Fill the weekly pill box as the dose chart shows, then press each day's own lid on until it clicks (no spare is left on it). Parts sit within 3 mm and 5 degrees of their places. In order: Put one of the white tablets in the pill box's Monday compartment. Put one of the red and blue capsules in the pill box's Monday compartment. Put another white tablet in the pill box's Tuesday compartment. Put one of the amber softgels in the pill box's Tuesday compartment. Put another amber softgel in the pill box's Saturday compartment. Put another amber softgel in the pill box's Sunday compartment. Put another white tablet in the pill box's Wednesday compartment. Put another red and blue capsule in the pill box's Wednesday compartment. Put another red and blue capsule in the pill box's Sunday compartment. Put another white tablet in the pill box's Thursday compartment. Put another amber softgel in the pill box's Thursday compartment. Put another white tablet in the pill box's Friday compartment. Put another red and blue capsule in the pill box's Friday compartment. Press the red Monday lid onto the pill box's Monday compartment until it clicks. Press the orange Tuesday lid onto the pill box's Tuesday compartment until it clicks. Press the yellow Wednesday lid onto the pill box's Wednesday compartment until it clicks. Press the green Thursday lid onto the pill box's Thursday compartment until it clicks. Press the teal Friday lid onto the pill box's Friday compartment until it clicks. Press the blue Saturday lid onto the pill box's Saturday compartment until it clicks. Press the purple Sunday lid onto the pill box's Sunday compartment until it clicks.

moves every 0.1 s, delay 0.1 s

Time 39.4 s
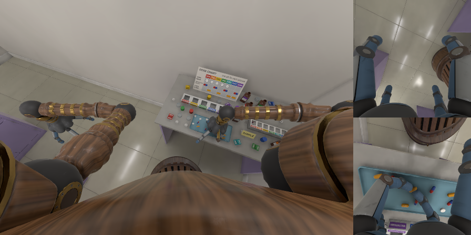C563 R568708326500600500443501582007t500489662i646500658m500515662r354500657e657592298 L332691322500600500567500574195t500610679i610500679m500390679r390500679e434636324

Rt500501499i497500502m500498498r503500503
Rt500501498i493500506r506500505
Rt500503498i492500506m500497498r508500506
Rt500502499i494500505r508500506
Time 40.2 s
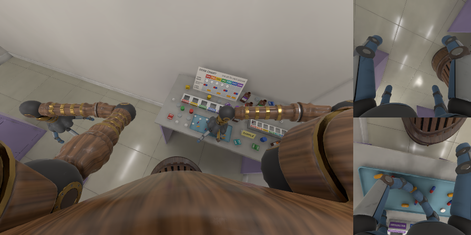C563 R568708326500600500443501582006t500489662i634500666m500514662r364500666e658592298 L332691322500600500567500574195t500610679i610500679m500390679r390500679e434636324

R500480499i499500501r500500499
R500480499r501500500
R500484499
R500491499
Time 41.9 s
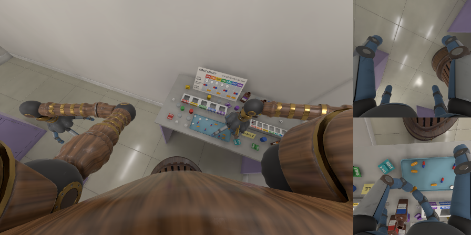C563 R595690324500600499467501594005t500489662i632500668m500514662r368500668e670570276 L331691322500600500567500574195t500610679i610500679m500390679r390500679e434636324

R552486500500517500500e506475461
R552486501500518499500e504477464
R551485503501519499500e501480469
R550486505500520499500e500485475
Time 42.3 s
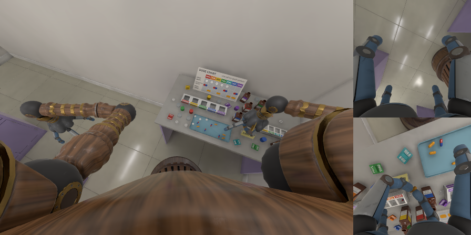C563 R618684324500600499493501600005t500489662i632500668m500514662r368500668e673559257 L331692322500600500567500574195t500610679i610500679m500390679r390500679e434636324

R550486509500522499500e500488479
R551486512500524499500e499491487
R549488516500525500500e500496492
R545493520501526499500e500503502
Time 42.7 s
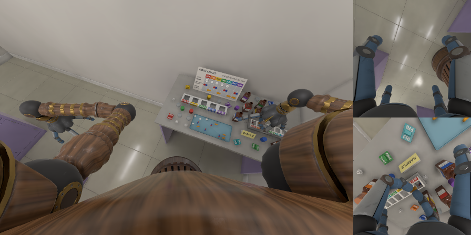C563 R641677329500600499527501596005t500489662i632500668m500514662r368500668e672552247 L331691322500600500567500574195t500610679i610500679m500390679r390500679e434636325

R534513519501523499500e501517511
R521535516500517499500e502531516
R513544512500512499500e501535517
R508544508501509499500e499535516 Le500499501
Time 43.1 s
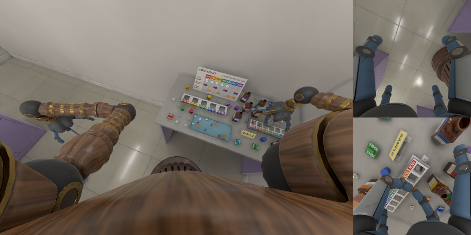C563 R654686337499600499556501583005t500489662i632500668m500514662r368500668e673559250 L331691322500600500567500574195t500610679i610500679m500390679r390500679e434636324

R504534504501505499500
R501521501m499498499
R499511499500500499500t500501500m500499500
Rt500499500m500501500
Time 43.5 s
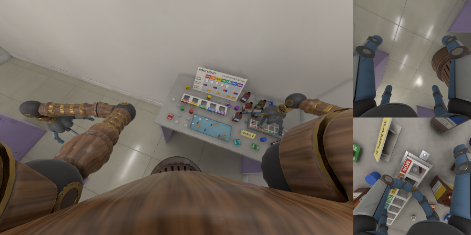C563 R656700339500600499561501579006t500489662i632500668m500515662r368500668e672570254 L331691322500600500567500574195t500610679i610500679m500390679r390500679e433636324

Rt500498500m500501500
Rt500498499m500502499
R499499499t500497500m500503500
Rt500493500i503500498m500505500r497500498
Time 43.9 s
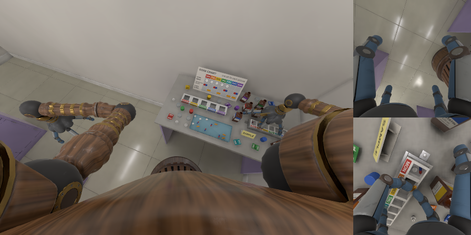C563 R657700339500600499561501579009t500487662i632500668m500516662r368500668e672571254 L331691322500600500567500574195t500610679i610500679m500390679r390500679e434636324

Ri508500494m500503500r492500494
Ri511500492m500502500r490500492
Ri510500493r491500493
Ri506500495m500500501r494500496
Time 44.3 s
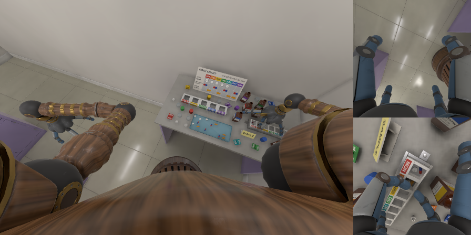C563 R657700339500600499561501579019t500481662i641500662m500520662r360500662e672571254 L331691322500600500567500574195t500610679i610500679m500390679r390500679e434636325

R499499499i503500497r496500497
Ri503500497
Ri503500497
Rr497500498
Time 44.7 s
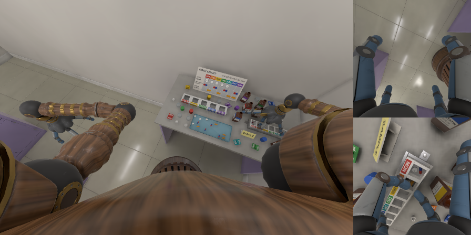C563 R656700339500600499561501579020t500481662i642500661m500520663r358500661e672571254 L331691322500600500567500574195t500610679i610500679m500390679r390500679e434636325

R499497499t500497501i503500497m500503500r497500497
R499489499t500493501i503500497m500507500r496500496
R498479499501499500500t500493500r498500498
R493466498500496500500i503500497e501477497
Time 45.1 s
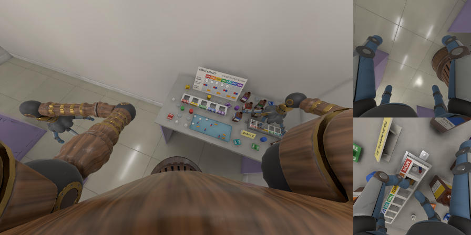C563 R656697339500600500561500579028t500476663i641500662m500524663r355500658e672570254 L331691322500600500567500574195t500610679i610500679m500390679r390500679e434636324

R488456496500492500500i503500497e501467497 Le500500500
R479457493500484500500i503500497e500468498
R468466490500477501500i503500497e499474498
R459477489500469501500i503500497e499478504
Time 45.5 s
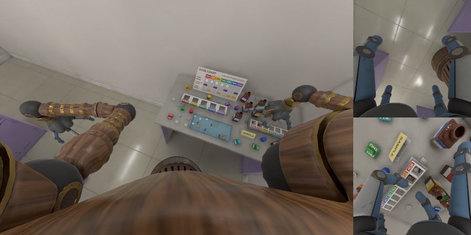C563 R649680337500600500546500589034t500473663i638500664m500527663r354500658e673557251 L331691322500600500567500574195t500610679i610500679m500390679r390500679e434636324

R451490485499463500500e499487512
R447496484499461500500i505500496e499492517
R447497485500460501500i506500495e498494520
R447499485500460501500e498495524
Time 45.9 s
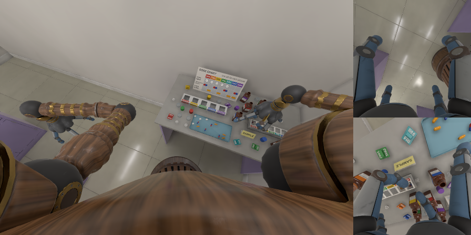C563 R628676332501600500492500600034t500473663i638500664m500527663r354500658e672550254 L331691322500600500567500574195t500610679i610500679m500390679r390500679e434636324

R447500484499461501500i505500496e497499530
R447501484499461501500i505500496e496501535
R448503485500461501500i505500496e495503538
R450509486500463501500i504500496e493510543
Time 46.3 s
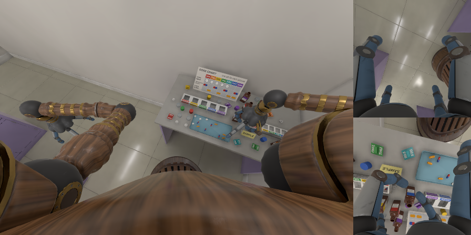C563 R606677325500600500436500577034t500473663i643500661m500527663r354500658e671549266 L331691322500600500567500574195t500610679i610500679m500390679r390500679e434636324

R455516487500467500500e492517545
R468528490500477500500i503500497
R481537493500487501500i503500497
R492533496500494501500
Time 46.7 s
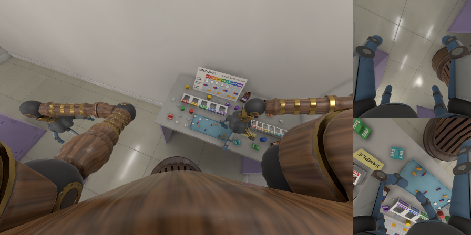C563 R589687320500600500410500543034t500473663i642500661m500527663r354500658e668557283 L332692322500600500567500574195t500610679i610500679m500390679r390500679e434636324

R498521498500498500500
R500510499i503500497
R499503499
Ri503500497
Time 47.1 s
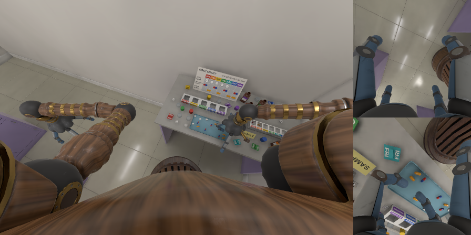C563 R588695320500600500408500539034t500473663i641500662m500527663r354500658e667566286 L331691322500600500567500574195t500610679i610500679m500390679r390500679e434636324

Ri503500497
Ri503500497
Ri503500497
R499501499i503500497
R499509498i503500497
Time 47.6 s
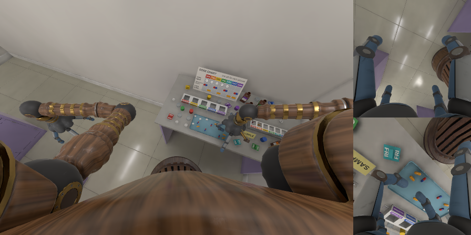C563 R588695320500600500408500540034t500473663i639500664m500527663r354500658e667567286 L332691322500600500567500574195t500610679i610500679m500390679r390500679e434636324

R499518497
R499524498i505500496
R499525498i506500495
R499519498e498520498
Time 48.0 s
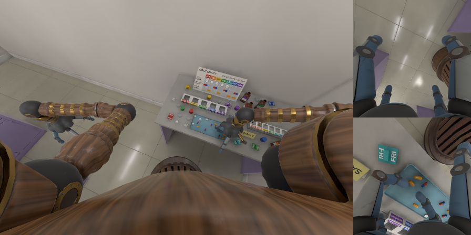C563 R588704319500600500408500540034t500473663i638500664m500527663r354500658e667573286 L332691322500600500567500574195t500610679i610500679m500390679r390500679e434636324

R499512499i505500496e499517495
R499505499i505500496e500510496
Ri505500496e500504499
Rt500504501i503500497m500495500
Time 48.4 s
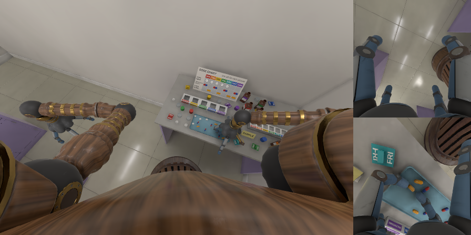C563 R587708320500600500408501539033t500474662i643500660m500527663r354500658e666579284 L332691322500600500567500574195t500610679i610500679m500390679r390500679e434636325

hold
Rt500504501m500495500
Rt500505500m500495500
Rt500505500m500495500
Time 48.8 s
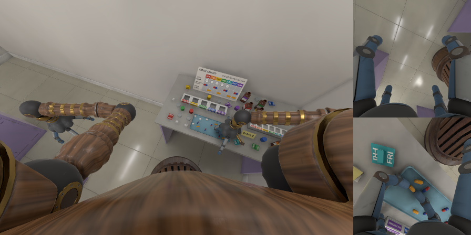C563 R588708319501600500408501539025t500478663i645500658m500522663r354500658e666580284 L332691322500600500567500574195t500610679i610500679m500390679r390500679e434636324

Rt500505500m500495500
Rt500501499m500498498
Rt500501498i495500504m500497497r505500504
Ri492500506r507500506
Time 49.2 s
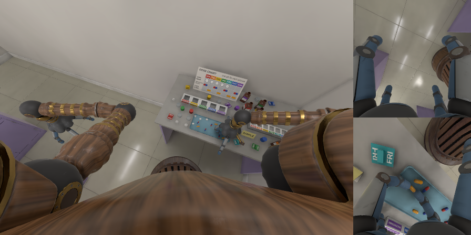C563 R587708320500600500408500539020t500481663i646500658m500520663r354500658e666580284 L332691322500600500567500574195t500610679i610500679m500390679r390500679e434636324

Ri492500506m500497498r508500506
Ri494500505r507500505
Ri496500503r507500505
Ri495500504
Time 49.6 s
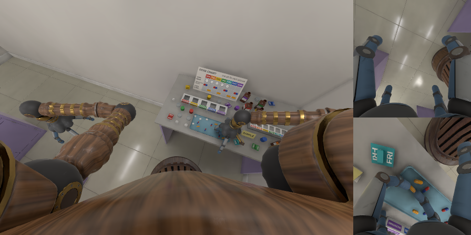C563 R587708319500600500408501539020t500481662i637500665m500520663r364500665e666580284 L332691322500600500567500574195t500610679i610500679m500390679r390500679e434636324

hold
R500498499
R500494499
R500488499
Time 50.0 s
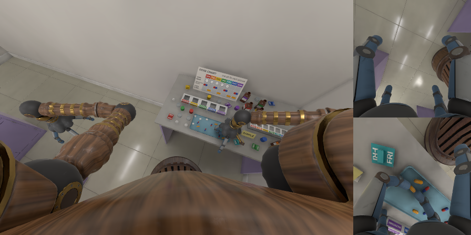C563 R587707319500600500408500539020t500480662i633500668m500520663r367500667e666580284 L332691322500600500567500574195t500610679i610500679m500390679r390500679e434636324

R500481499i499500501r501500501
R500479499
R499482499
R499487499
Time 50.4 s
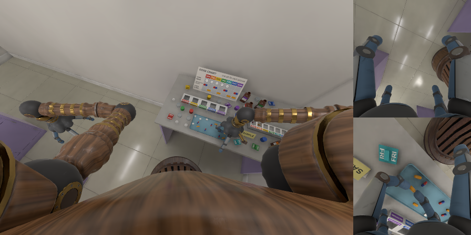C563 R588700319500600500408500540020t500480662i632500669m500520663r368500668e667574283 L332691322500600500567500574195t500610679i610500679m500390679r390500679e434636324

hold
hold
hold
hold
R502490498
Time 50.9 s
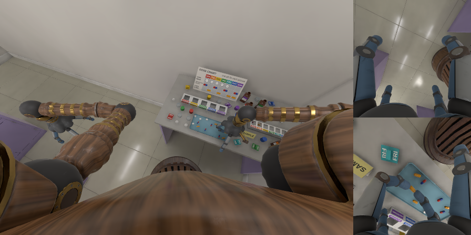C563 R588698319500600500408500540020t500480662i632500669m500520663r368500668e668572283 L332691322500600500567500574195t500610679i610500679m500390679r390500679e434636324

R505480498
R511468497500499500500
R517459496
R527459495
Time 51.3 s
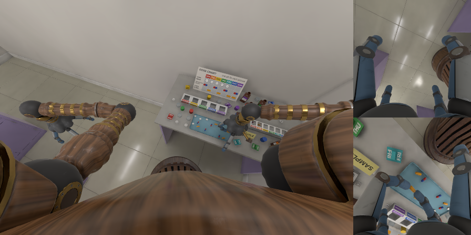C563 R590690319500600500408500539020t500480662i632500669m500520663r368500668e669563280 L331691322500600500567500574195t500610679i610500679m500390679r390500679e434636324

R535466493
R544479492500499500500
R550492491
R553498492500499500500e497470471
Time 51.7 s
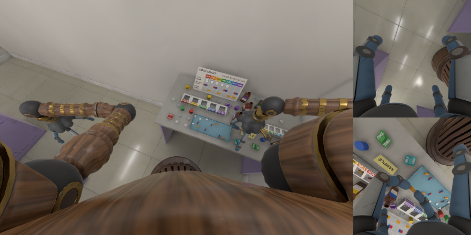C563 R605676317500600500408500538020t500480662i632500669m500520663r368500668e670541267 L332691322500600500567500574195t500610679i610500679m500390679r390500679e434636325

R553499492500499500500
R553499493500498500500
R553499494
R553499495500499499500
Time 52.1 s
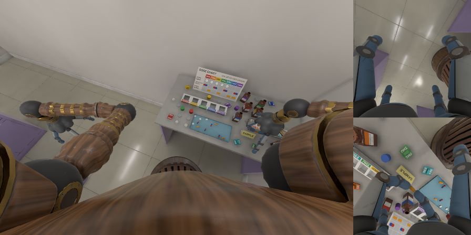C563 R628676314500600500407500536020t500480662i632500669m500520663r368500668e668530254 L331692322500600500567500574195t500610679i610500679m500390679r390500679e434636324

R552500495500499499500
R552502497500498500500e499497489
R553503499e500502493
R553504501500498499500e502508494
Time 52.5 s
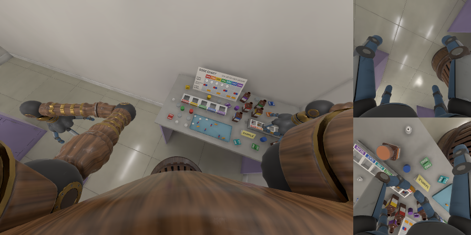C563 R652676312499600499406500534020t500480662i632500669m500520663r368500668e667526247 L331691322500600500567500574195t500610679i610500679m500390679r390500679e434636325

R551507503e505516495
R550511506501498499500e506521499
R549514508501497499500e507526503
R544521512e508533509
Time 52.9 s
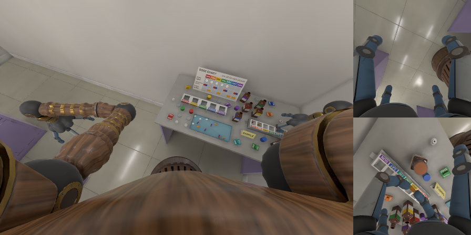C563 R675680314499600500405499531020t500480662i632500669m500520663r368500668e669532244 L331691322500600500567500574195t500610679i610500679m500390679r390500679e434636325

R538527514500498499500e508538515
R528535514500498499500e506539518
R519537513500498498500e505539521
R509531508e503530517
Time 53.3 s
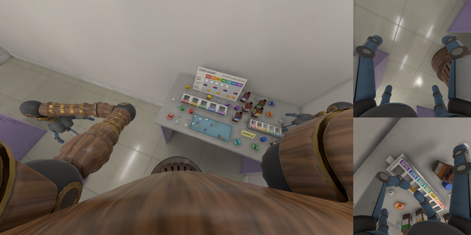C563 R692691320499600500404499528020t500480662i632500669m500520663r368500668e672548249 L331691322500600500567500574195t500610679i610500679m500390679r390500679e433636325

R503520504m500498499e501518512
R500510500t500501500m500499500
Rt500499500m500501500
Rt500498500m500501500
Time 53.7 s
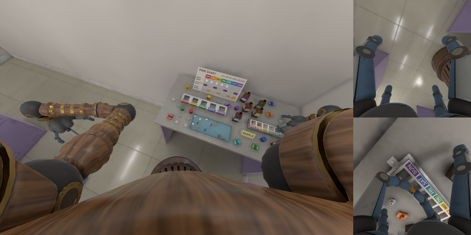C563 R695702322500600499404500527020t500480663i632500669m500520663r368500668e672557253 L331692322500600500567500574195t500610679i610500679m500390679r390500679e433636324

Rt500498500m500502500
Rt500497500m500503500
Rt500495500i503500498m500505500r497500498
Ri508500494r492500494
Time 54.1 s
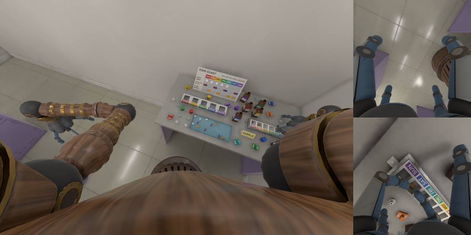C563 R695702323500600499404500527025t500478663i632500669m500522663r368500668e672557253 L331692322500600500567500574195t500610679i610500679m500390679r390500679e433636324

Ri511500492m500503500r490500492
Ri510500492r491500493
Ri507500494m500501500r493500495
hold
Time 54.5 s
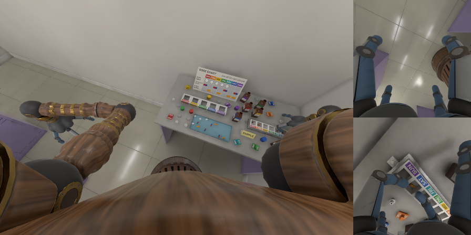C563 R695702323500600499404500527033t500474663i642500661m500526663r359500661e672557253 L331692322500600500567500574195t500610679i610500679m500390679r390500679e433636324

Ri502500498r498500498
hold
hold
R497490500t500501500m500499499
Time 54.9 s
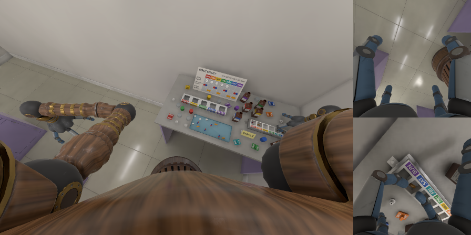C563 R695702323500600499404500527034t500473663i645500658m500526663r357500660e672557253 L331692322500600500567500574195t500610679i610500679m500390679r390500679e433636324

R495479500t500502499i496500503m500497498r500500499
R490465500500501500500t500501500i501500500m500499500r497500497e498473496
R483457500t500501499i497500502m500497499r498500498e496464494
R473458501500503500500i495500504r499500499e495464497
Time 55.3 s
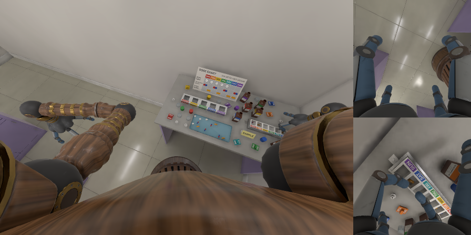C563 R693694323500600499404501528031t500475662i643500660m500525662r360500663e672550251 L331691322500600500567500574195t500610679i610500679m500390679r390500679e433636324

R464466502500504501500t500501501i502500498m500500501r495500495e494466501
R455478503500504501500t500501500i502500499m500499500r495500496e494472509
R449488504500505501500i498500502r497500498e495480513
R446493504500505501500t500500501i502500498m500501500r495500496e496487514
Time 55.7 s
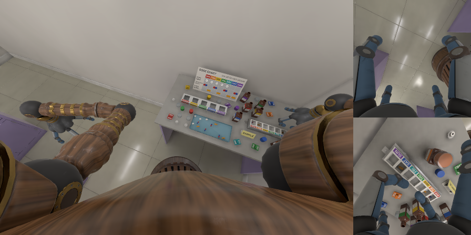C563 R679679324501600500405501533029t500476663i644500659m500524662r360500663e669534252 L331692322500600500567500574195t500610679i610500679m500390679r390500679e434636325

R446494503500505501500t500500501m500501501r496500496e500501505
R446495503500505501500e501506505
R446495503500505500500r497500497e500503513
R446495504500505500500r497500497e499501520
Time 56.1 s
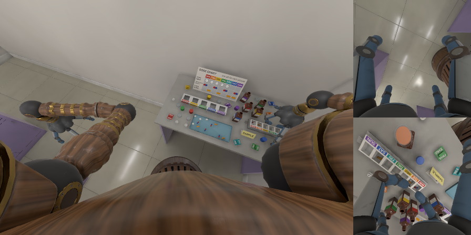C563 R655677326500600500408500540029t500476663i645500658m500524663r358500661e669531254 L331691322500600500567500574195t500610679i610500679m500390679r390500679e434636324

R445496504500505501500e499503522
R445499503500505501500e500508523
R446501503500505501500r497500497e500513526
R447502503500505500500e500516529
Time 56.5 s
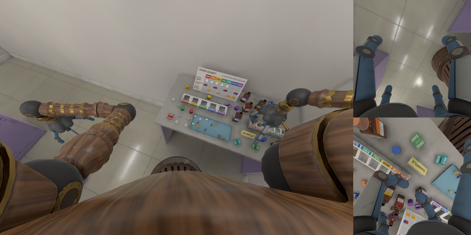C563 R632676328501600500412500547029t500476663i646500657m500524663r359500662e668532263 L331691322500600500567500574195t500610679i610500679m500390679r390500679e434636324

R446503503500505500500r497500497e499522532
R446504504500505501500r497500497e498526533
R446504504500505501500r497500497e496527536
R446505503500505500500r497500497
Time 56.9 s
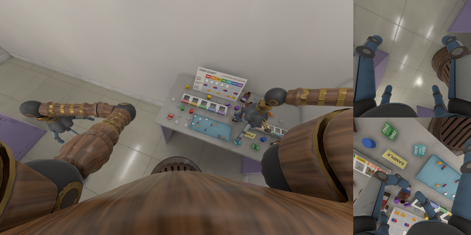C563 R608677330500600500416500554029t500476663i646500657m500524663r360500663e668541276 L331691322500600500567500574195t500610679i610500679m500390679r390500679e434636324

R446507503500505500500r497500497
R446509503500505501500
R447511503500505501500r495500496e484538544
R448512503500505500500e478536547
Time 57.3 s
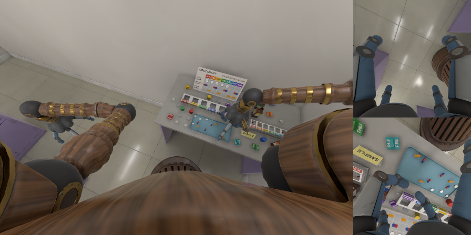C563 R585681332500600500421500561029t500476663i646500657m500524663r363500665e665556293 L332691322500600500567500574195t500610679i610500679m500390679r390500679e434636324

R448512504500505500500r495500496e475538545
R448513504500505500500r495500496
R449513503500505500500r496500496
R451514502500504500500
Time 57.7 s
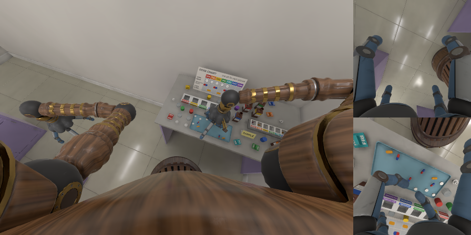C563 R562686333500600499426501567029t500476663i646500657m500524663r358500661e654572312 L332691322500600500567500574195t500610679i610500679m500390679r390500679e434636324

R457514502501504500500r496500496
R470513501
R485512500501501501500
R494508499e494505504
